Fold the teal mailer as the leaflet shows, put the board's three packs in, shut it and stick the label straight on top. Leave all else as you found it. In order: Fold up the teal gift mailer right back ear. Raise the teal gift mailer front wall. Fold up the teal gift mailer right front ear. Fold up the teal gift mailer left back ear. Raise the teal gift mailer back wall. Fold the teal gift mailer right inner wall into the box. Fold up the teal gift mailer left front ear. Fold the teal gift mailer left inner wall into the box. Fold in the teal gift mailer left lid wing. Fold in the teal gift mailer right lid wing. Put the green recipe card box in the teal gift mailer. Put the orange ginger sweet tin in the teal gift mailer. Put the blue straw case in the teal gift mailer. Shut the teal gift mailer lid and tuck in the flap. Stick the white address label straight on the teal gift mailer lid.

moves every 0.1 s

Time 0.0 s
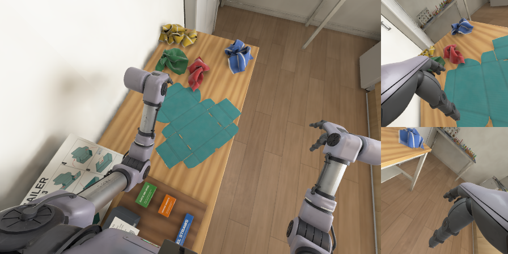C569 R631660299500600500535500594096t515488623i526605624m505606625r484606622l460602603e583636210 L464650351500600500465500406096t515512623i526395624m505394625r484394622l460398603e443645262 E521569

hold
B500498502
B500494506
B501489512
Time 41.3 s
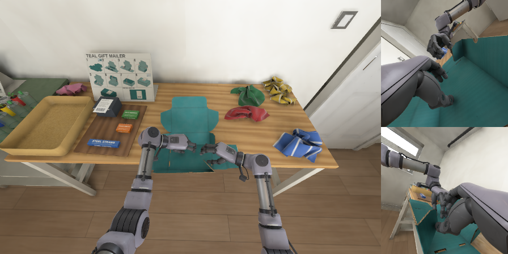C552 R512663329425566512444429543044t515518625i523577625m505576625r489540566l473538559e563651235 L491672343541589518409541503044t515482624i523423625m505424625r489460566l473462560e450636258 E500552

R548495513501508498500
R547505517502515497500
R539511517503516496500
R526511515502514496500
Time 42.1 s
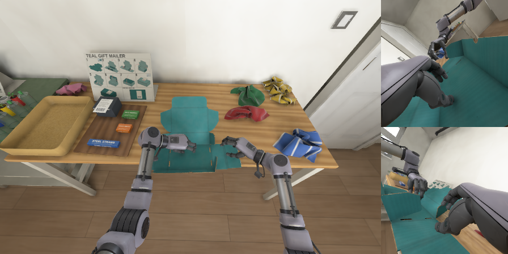C552 R538664341435569531452431554044t515517625i523577625m505576625r489540566l473538559e576648234 L491672343541589518409541503044t515482624i523423625m505424625r489460566l473462560e450636258 E500552

hold
hold
R494493496500497497500 L499507495
R486483495500493494500 L499503495
R477473495500488490500 L498496495
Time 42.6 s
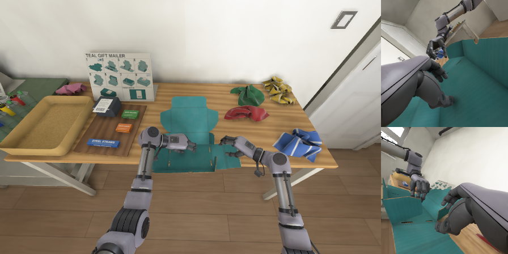C552 R535660340437572529447433551044t515517625i523577625m505576625r489540566l473538559e574648235 L491671343541589517409542503046t515485625i523423625m505424625r489460566l473462560e449636258 E500552

R471468494500485488500 L494490496498498500500
R470475496503483486500 L478487499497493501500t501506500
R471487499507481486500 L461487501495488503500t497493500
R471497501509480486500 L448490501493485504500t496488499
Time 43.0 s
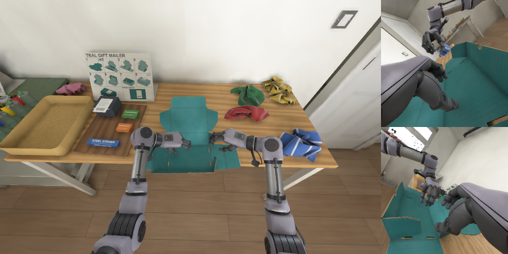C552 R524651338445581519426442535044t515517625i523577625m505576625r489540566l473538559e563645247 L484667342539591517409540495058t519496625i523423625m505424625r489460566l473462560e445639255 E500552

R471502501510479486500 L441490501492482505500t497489499
R470507501509482488500 L439491501492481505500t499493499
R468511502508485491500 L439492501492480505500
R466517503504492495500 L445494503490480505500
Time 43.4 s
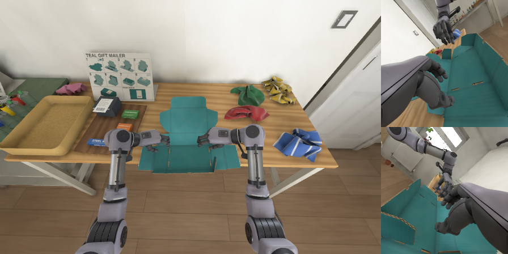C552 R510653339457589517410456501044t515517625i523577625m505576625r489540566l473538559e548639256 L455662342526595514412530462045t515484624i523423625m505424625r489460566l473462560e430642251 E500552

R468523504 L454495507488479504500
R478527503500500499500 L469499511485478501500
R488528502 L480504514482476499500
R495526502 L487507515480475498500
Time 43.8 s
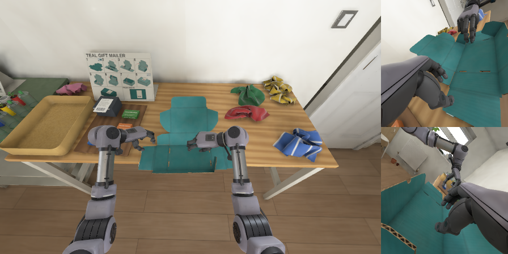C552 R500663340458589516409458499044t515517625i523577625m505576625r489540566l473538559e540638256 L440662345521598502427518434045t515483624i523423625m505424625r489460566l473462560e424638254 E500552

R498524501 L488508517481476498500
R499518500 L491513527486482499500
R499512500 L496519536491488499500
R500508501t500499500 L508520533496494500500
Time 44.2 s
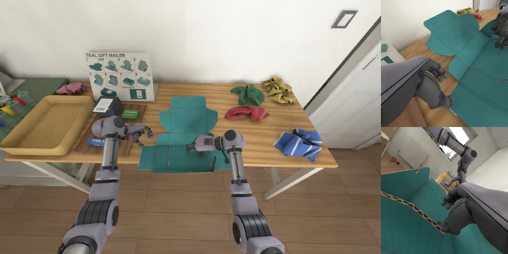C552 R499672340458589517409458499043t515518624i523577625m505576625r489540566l473538559e540638256 L436666354527595485452500413045t515483624i523423625m505424625r489460566l473462560e427628266 E500552

R500511500 L518518522500499501500
R500511498t499495500 L525509506503503501500
Rt499492501 L526498492505505499500
R497509497t499489501 L517493480508510497500
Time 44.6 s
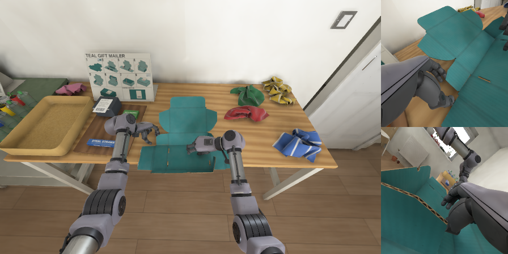C552 R500673341459590517409459499037t516524623i523577625m505576625r489540566l473538559e540638256 L445671361527595486451501413045t515483624i523423625m505424625r489460566l473462560e433625268 E500552

Rt499488502 L510490473511516495500
Rt499486502 L510492470513519494500
Rt498486502 L517495472512518493500
Rt498485502 L527496481508513495500
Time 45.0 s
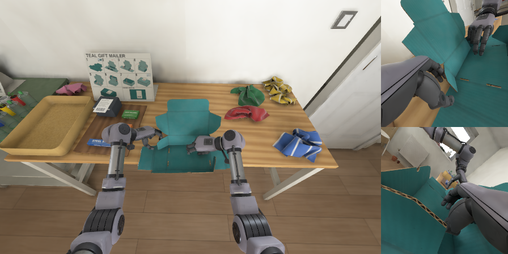C552 R499673341459590517409459499039t516522623i523577625m505576625r489540566l473538559e540638256 L451667350532595496432520429045t515483624i523424625m505424625r489460566l473462560e430637257 E500552

Rt498484502 L533498492503507497500
Rt499484502 L535502502m500499500
Rt499482501 L531507506i500499500
Rt498482501 L524510507m500497501
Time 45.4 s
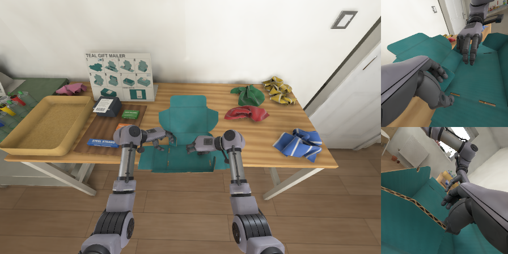C552 R499672341460590517409459499040t516522624i523577625m505576625r489540566l473538559e540638256 L465668350535594497429524434044t515483624i523423625m505425625r489460566l473462560e438637257 E500552

Rt498481501 L515509506
Rt498480501 L501501501
Rt498479501 L488493496
Rt498478501 L474486488497497499500
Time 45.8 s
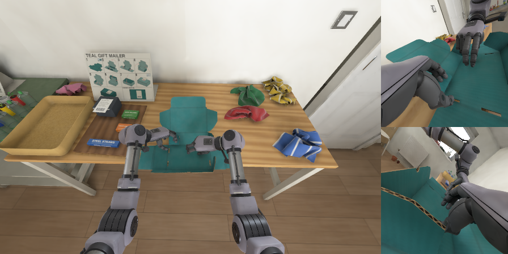C552 R499672341459590517409459499041t516521624i523577625m505576625r489540566l473538559e540638256 L467668351535594497429524434045t515483624i523423625m505423625r489460566l473462560e440636258 E500552

Rt498478500 L465482480493494498500m500499500
Rt497477500 L468485477491493497500
Rt497477500 L477490478491493497500m500501500
Rt497477500 L489495486494496498500
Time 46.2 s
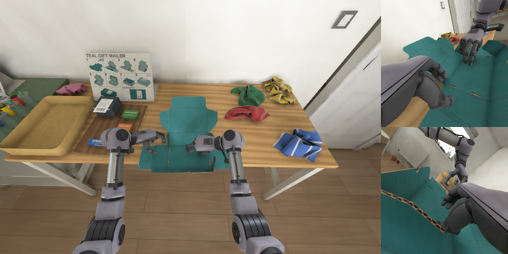C552 R499672341459590517409459499042t516520624i523577625m505576625r489540566l473538559e540638256 L454662342539592490437519425045t515483624i523423625m505422626r489460566l473462560e430641252 E500552

Rt497476499
L499500499
Rt497476499
hold
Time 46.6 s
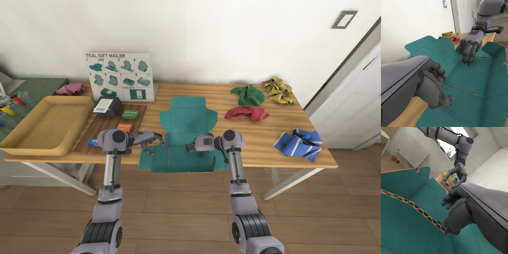C552 R499672341459590517409459499042t515519624i523577625m505576625r489540566l473538559e540638256 L453661340539591489438517424045t515483624i523423625m505423626r489460566l473462560e428641251 E500552

Lt500501501i500499500m500499500
L497499501497496498500t500505501i500496500m500496500
L492498503492490494500t500508500i501492500m500492500
L485497506486484490500t500510500i501490500m500490500
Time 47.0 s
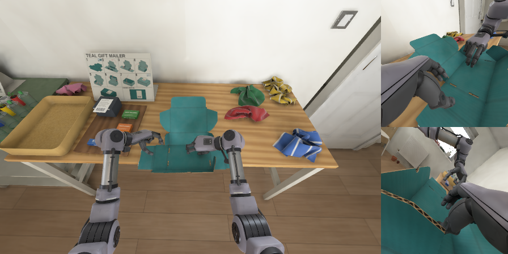C552 R499672341459590517409459499042t515519624i523577625m505576625r489540566l473538559e540638256 L451661341546588485447514417056t515489625i524417625m505418626r489460566l473462560e427641251 E500552

Rt497477499 L480496508481478486500t500511500i501489500m500489500
L478494508479475484500t500511500i501489500m500489500
Rt497478499 L478495507478474484500t500511500i501489500m500489500
Rt498480500 L479496508478474484500t500511500i501490500m500489500
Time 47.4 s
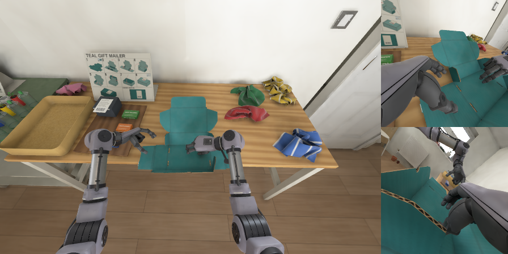C552 R499672341459590517409459499043t515518623i523577625m505576625r489540566l473538559e540638256 L442657345571568482482493402084t515503625i525403626m505404626r489460566l473462560e418639251 E500552

Rt498481500 L482499509478475484500t500511498i501490499m500489499
Rt498482500 L493508513478476484500t500508498i501493499m500492499
Rt498483500 L507519519479478486500m500495500
Rt499484500 L521523520482481488500
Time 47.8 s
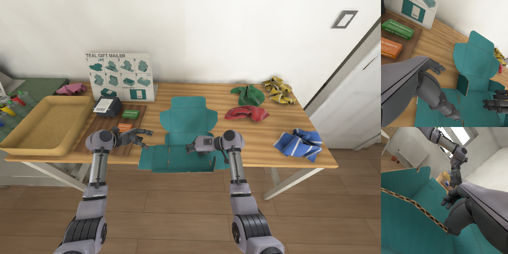C552 R499672341459590517409459499043t515518622i523577625m505576625r489540566l473538559e540638256 L441660351587547490508466406096t515512623i526394624m505394625r489460566l473462560e418638252 E500552

Rt499485500 L528521517485484491500
Rt499485501 L532515510489488495500
Rt500486501 L535507504493492497500
Rt500488501 L534503500496495499500
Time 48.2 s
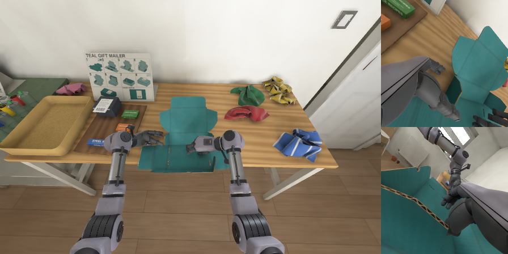C552 R499673341459590517409459499042t515519621i523577625m505576625r489540566l473538559e540638256 L456666357593537500521448417096t515513623i526394624m505393626r489460566l473462560e429639255 E500552

Rt500488501 L530501499498498500500
Rt501489501 L526501498
L522501497501501501500
Rt501489502 L515501493503504504500
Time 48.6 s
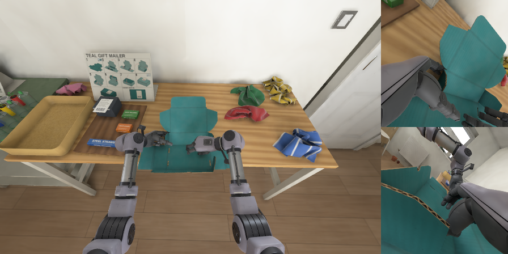C552 R499673341459590517409459499042t515520620i523577625m505576625r489540566l473538559e540638256 L467666357592538500522449417096t515513623i526394624m505393626r489460566l473462560e438640254 E500552

Rt501490502 L506500487506507507500
Rt502490502 L502500486506507506500
R500508497t502491502 L500501488505506505500
Rt502491502 L500501492503504503500i500502501
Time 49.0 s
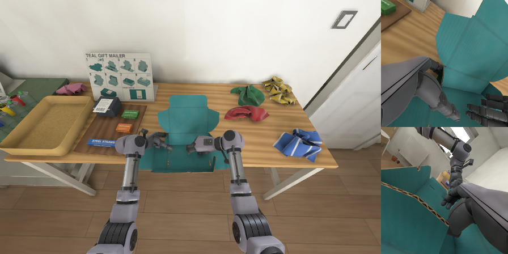C552 R499673341459590517409459499041t516521620i523577625m505576625r489540566l473538559e540638256 L467666352588547496518458411096t515513623i526393624m505393626r489460566l473462560e440643250 E500552

Rt502492502
L500501498
Rt502492503 Li500502501
Rt502491503
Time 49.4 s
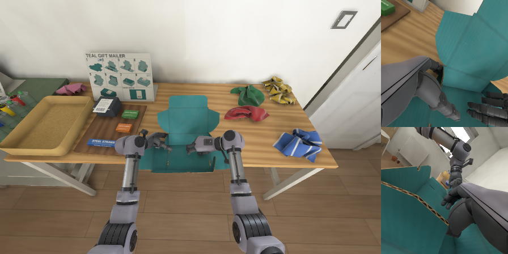C552 R499673341459590517409459499040t516522620i523577625m505576625r489540566l473538559e540638256 L468666352588547495518458411096t515513623i526393624m505393626r489460566l473462560e440643250 E500552

Rt502490503 L500502496505501502500i500503501
Rt501489503 L499504493511502504500
Rt501489503 L501507490519503506500
Rt501488503 L503509489527503508500
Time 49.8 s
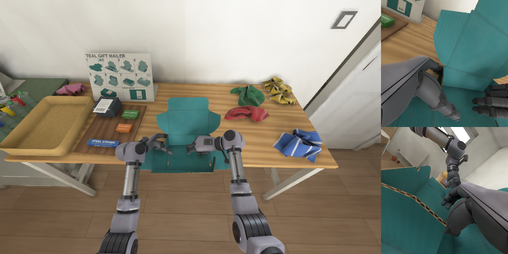C552 R499673341459590517409459499040t517522622i523577625m505576625r489540566l473538559e540638256 L467668350585552501517474405096t515513623i526396625m505393626r489460566l473462560e441647244 E500552

Rt500488503 L504512489529503509500
Rt500487503 L504514492528503509500i500499500
L502515495522502508500
Rt500485502 L501514497513501505500
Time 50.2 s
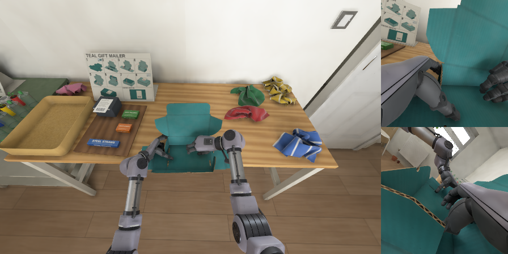C552 R499672341459590517409459499039t517522624i523577625m505576625r489540566l473538559e540638256 L468673348578559522515517403096t516513623i526393624m505393626r489460566l473462560e442653233 E500552

L501511498505501502500
Rt499483501 L501510497i500503501
Rt498483501 L502509496t495498501
Rt497483501 Lt493497501
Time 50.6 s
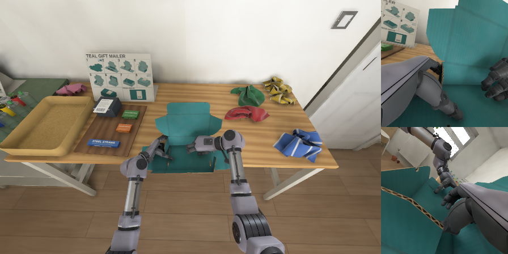C552 R499672341459590517409459499041t517521624i523577625m505576625r489540566l473538559e540638256 L467674349578559522513518403096t521514623i526394624m505393626r489460566l473462560e442653233 E500552

Rt497482501 L503508496t491497501i500502501
Lt490497500
Rt497480501i500501500m500501500 Lt489497500
R500509496t497476500i500504500m500504500 Lt488497500
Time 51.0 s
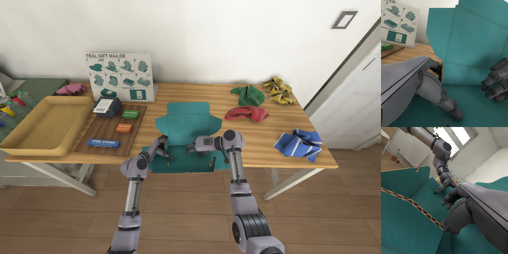C552 R499672341459590517409459499041t517521624i523577625m505577625r489540566l473538559e540638256 L468674349578559522514518403096t520513623i526393624m505393626r489460566l473462560e442653233 E500552

R500505496t496471499i501507500m500508500 L502507496502500501500t487497500i500504501
R501499496t496469498 Lt486497500
R503492497t497470497 Li500504501
R506480495t499477496 Lt485496500
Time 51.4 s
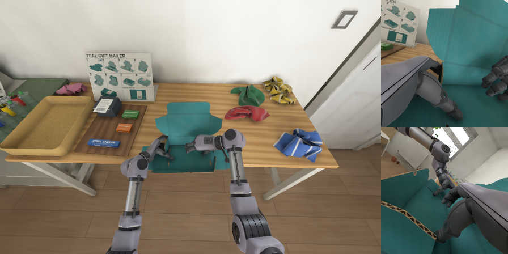C552 R499670340459590517409459499071t513498624i524583625m505584625r489540566l473538559e540639255 L468674349578559522514518403096t520513623i526396625m505393626r489460566l473462560e442653233 E500552

R509465492t501493498i500501500 Lt484496500
R522461490500501502500t502514502 Lt484496499i500501500
R537464488499502503500t502519502 Lt483496499
R547476485497509508500t501516502
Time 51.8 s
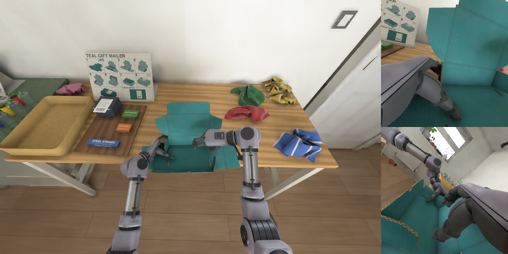C552 R508654337457589518410457501069t514501624i524584625m505584625r489540566l473538559e546641254 L468674349578559522514517403096t518512623i526396624m505393626r489460566l473462560e442653233 E500552

R551487483494518516500t500508500 Lt483496499i500502501
R551497480492524521500
R551501479492527524500t500502500 Li500504502
R544509477498525525500 Li499505502
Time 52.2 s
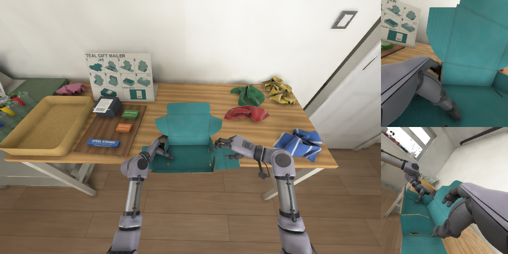C552 R532650329439574529435433536060t515509624i524584625m505584625r489540566l473538559e574649234 L468674349578558522515517403096t517513622i526395625m505393626r489460566l473462560e442653233 E500552

R535519475505522524500 Lt484496499i499507502
R526525475510519521500 Lt484496499
R522529475512517518500 Lt484498498
R519528478512516516500 Lt484500497i500502500
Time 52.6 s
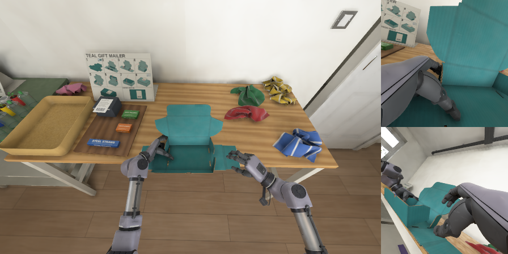C552 R542659320432548556469413537060t515509624i524584625m505584625r489540566l473538559e590649208 L468674349578558522515518403096t516513622i525400626m505393626r489460566l473462560e442653233 E500552

R516524482511514513500 Lt484501497i500502500
R511517488508510509500
R506509494504505505500 Lt484502497i500503501
R502503497
